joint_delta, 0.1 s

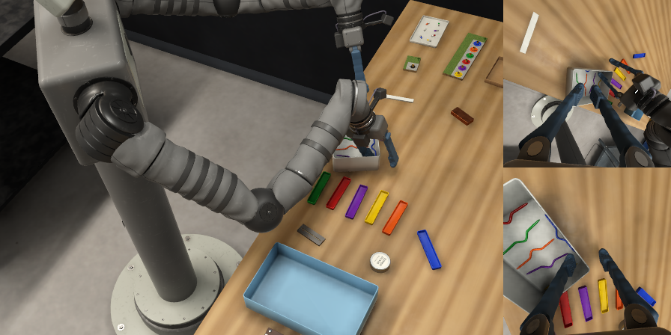R joints 45 25 -41 88 70 -117 -156, 650 -219 39, 33 -8 -94, 71 -64 30, 50. L joints 67 6 -50 59 -139 103 -8, 654 -59 149, 0 -52 -86, -29 -82 49, 14. Camera 194 -1144 1307, 8 62 -78, 96 -26 -11

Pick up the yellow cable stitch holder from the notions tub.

R490496505489478522480500
